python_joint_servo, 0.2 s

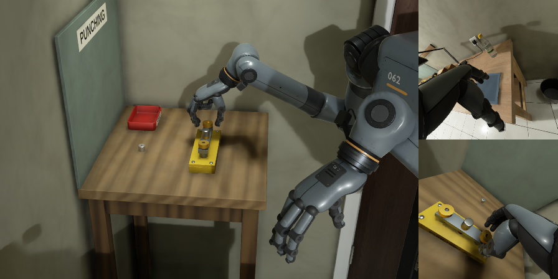R joints -24 21 39 130 29 -82 10, 323 -564 81, 1 0 -100, 85 -53 1, 43, tips 17 17 123, 26 76 125, 6 76 125, -13 40 67. L joints 41 62 -30 142 51 -100 69, 483 147 254, 0 0 -100, -100 0 0, 96, tips 17 13 122, 29 -106 123, 6 -107 125, -18 -107 121. Torso joints 676. Base. Camera 931 685 822, -38 -78 -50, -90 44 0
right.servo_j([-0.413, 0.362, 0.687, 2.267, 0.514, -1.437, 0.172])
right.gripper.move(0.043)
right.move_thumb(0.017, 0.017, 0.123)
right.move_index(0.026, 0.076, 0.125)
right.move_middle(0.006, 0.076, 0.125)
right.move_ring(-0.013, 0.040, 0.067)
left.servo_j([0.722, 1.085, -0.515, 2.482, 0.898, -1.754, 1.206])
left.gripper.move(0.096)
left.move_thumb(0.017, 0.013, 0.122)
left.move_index(0.029, -0.106, 0.123)
left.move_middle(0.006, -0.107, 0.125)
left.move_ring(-0.018, -0.107, 0.121)
torso.move(0.676)
base.move(0.000, 0.000, 0.000)

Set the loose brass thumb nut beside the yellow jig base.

right.servo_j([-0.414, 0.362, 0.688, 2.268, 0.515, -1.438, 0.171])
right.move_thumb(0.017, 0.016, 0.123)
right.move_index(0.026, 0.075, 0.125)
right.move_middle(0.006, 0.075, 0.125)
right.move_ring(-0.013, 0.041, 0.067)
left.servo_j([0.721, 1.085, -0.514, 2.482, 0.898, -1.753, 1.205])
base.move(0.000, 0.000, 0.001)
